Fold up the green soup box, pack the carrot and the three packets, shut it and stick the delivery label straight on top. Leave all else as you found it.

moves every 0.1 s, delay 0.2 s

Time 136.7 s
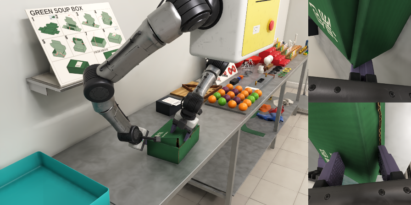C523 R530665540478597513584525451059e580597602 L492679549539564566467577445000e455580480

R503510498490500483500
R502510499493500488500
R501509499496500493500
R501506499498500497500
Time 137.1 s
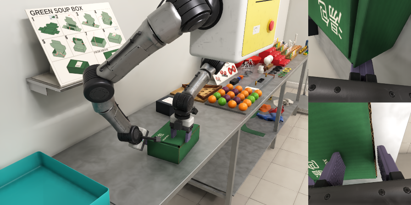C523 R532670540501600499587498450059e576595602 L492679550538564566467577445000e455580480

hold
hold
R503485509501500501500
R505470521502501502493
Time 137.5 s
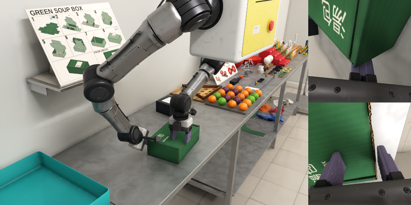C523 R532670540502600498587497450059e576595602 L492679550539564566467577445000e455580480

R507474538503501504500 L498500503
R510489549504501506487 L494500504
R512496555506501508500e530477532 L493500504
R512497557507501509482 L494500504
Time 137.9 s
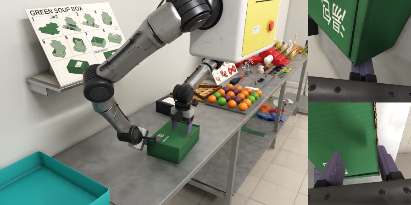C523 R535661556495600503586506449057e584589614 L491679550538564566467577445000e455580481

R511498557508501510500
R511500557509502513494
R510500556511503516500 L500500500
R509500557514503518497
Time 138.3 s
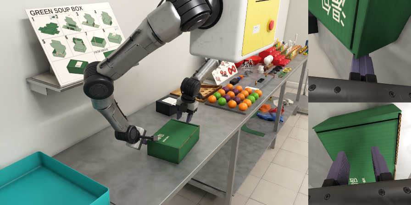C523 R539661581478596516582527449038e598580625 L490679551539564566467577445000e455579483

R509500558516503520500
R509501558517503522500e536491502
R509501558518503524500e532495498
R508501558519504525497e528501493
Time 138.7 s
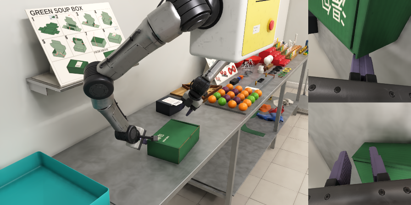C523 R542661602456583535569556454035e615575627 L489679551539564566467577445000e455579484

R509501557519504526500e523505490
R509500557520504527500e514509488
R509499556520504527500e504514487
R509499551518504525500e496517487
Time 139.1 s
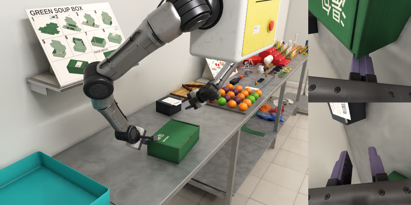C523 R546661627433549556539587471032e624576624 L489679551538564566467577445000e455579483

R506499532512502517500
R502499511505501507497
R499500501501501501497
R499501499500501500497
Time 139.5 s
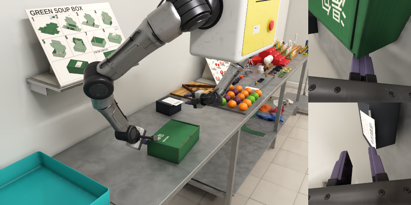C523 R548660641426521564516598486032e623581621 L489679551538564566467577445000e455579484

hold
hold
hold
hold
hold
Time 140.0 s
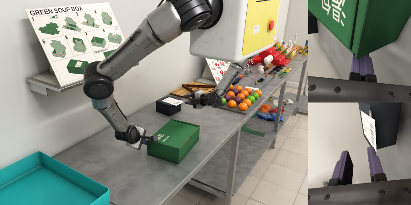C523 R548661641427521565516598486029e623581620 L489679551539564566467577445000e455579484

R499500500
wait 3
R492515508500500500497
R484528516500500500493
R479525518
R481515516
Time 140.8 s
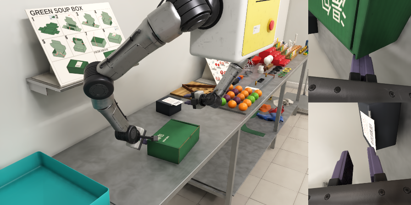C523 R546665643427521565516598486029e617585618 L490679551539564566467577445000e455579484

R486507514
R489503510499500500494
R495501505
R499501501
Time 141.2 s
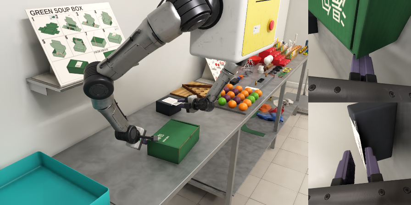C523 R538671650427521565515598486018e609589616 L489679551538564566467577445000e455579484

hold
R500500500500500500494
hold
R500500500500500500497
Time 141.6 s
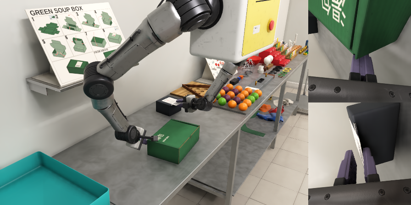C523 R537671650427521565515598486012e609589615 L489679551539564566467577445000e455579484

hold
R500500500500500500497
hold
hold
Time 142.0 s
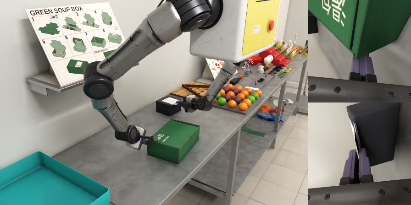C523 R537671650427521565515598486001e609589616 L489679551539564566467577445000e455579484

hold
R500494501 L499492504496500502510
R499488501 L497484509493500504500
R498484502 L497480511491500505500
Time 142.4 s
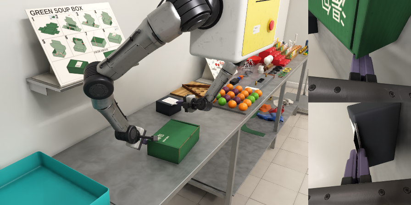C523 R537671650427521565515598486000e610588616 L489679551538565566467576444000e454578483

R497484503 L501482508491500505513
R497484503 L503484505491500505500
R496484504e503489510 L502486504492500505504
R495484502 L502486504492500505500
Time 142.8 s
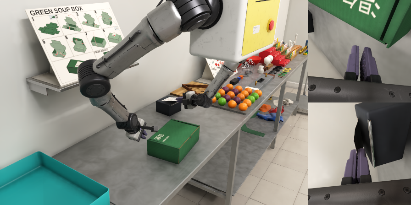C523 R536664651427521565516598486000e613584620 L489671555533575557462566435013e452578475

R495483496 L504487502492500505500
R496485475500498500500 L506489500492500505500
R497486455500497500500 L507491499492500505504
R498488444500497500500 L507491498491500505500
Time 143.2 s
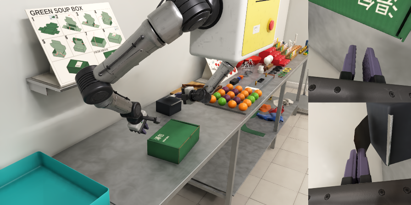C523 R534656648426521564516598486000e616580623 L491665556527585546457553427016e453579473

R498489442501497500500e506505495 L508491497491500505500
R498492442501496500500 L509492496492500505500
R498494442500496500500 L510493495492500505504
R498496442500497501500 L511493495491500505500
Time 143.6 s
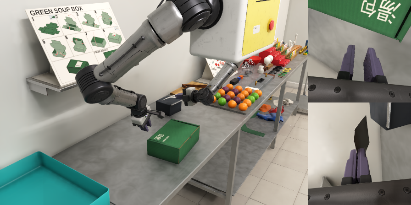C523 R534652627424521561517598487000e619582621 L493662556521591536454542421020e453579475

R498497442500497501500 L511494495491500505500
R498499442500497500500e494517482 L511494494492500505500
R499501442500497500500e492519481 L512495492492500505500
R498502442500497500500e491521477 L512495492491500505500
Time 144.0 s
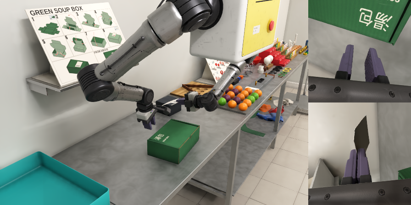C523 R534650602421521558517598487000e619589614 L498659553514596524452528417024e454579479

R499503441500496500500e492521474 L512495492491500505503
R499504442500496500500e491521472 L514495492491500505500
R499506442500496500500e490521470 L514497491491500505504
R499507442500495500500e490520468 L514497490492500505500
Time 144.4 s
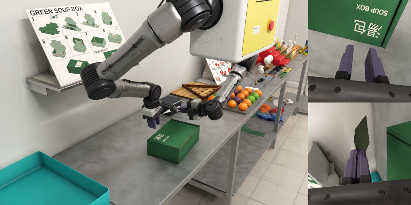C523 R533651578418521554518598488000e616598603 L503656550507599512450514414024e455579485

R500507446500495500500e491517469 L512496491493500505500
R500505466e494511480 L508497494495500503500
R500502489
L500500501
